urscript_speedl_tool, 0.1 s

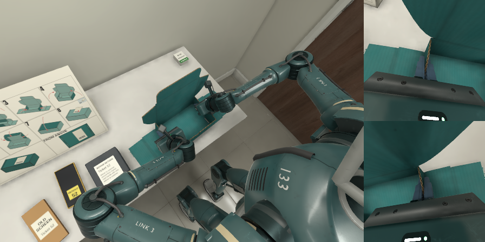R 165 722 405, -32 86 40, 78 0 63, 2. L -4 723 256, -43 71 55, 78 0 62, 2. Base. Camera 750, 12 91 40, 99 -13 0

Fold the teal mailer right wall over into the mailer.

speedl(in_tool([0.000, 0.000, 0.000, -0.01, 0.02, 0.03]), a=5) # right
rq_move(255) # right
speedl(in_tool([0.000, 0.000, 0.000, 0.00, 0.00, 0.00]), a=5) # left
rq_move(255) # left
set_base([0.000, 0.000, 0.00])
